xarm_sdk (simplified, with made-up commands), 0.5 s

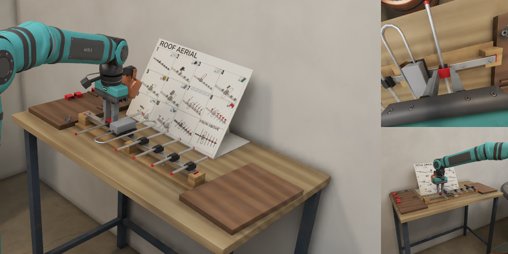R 389 548 73, 0 0 -100, -60 80 0, 26. Camera 337 -895 731, 19 89 -42, 98 -18 8
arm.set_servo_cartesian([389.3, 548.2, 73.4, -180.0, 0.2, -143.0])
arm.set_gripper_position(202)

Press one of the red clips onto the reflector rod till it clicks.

arm.set_servo_cartesian([389.8, 547.5, 74.2, -180.0, 0.1, -143.0])
arm.set_gripper_position(318)
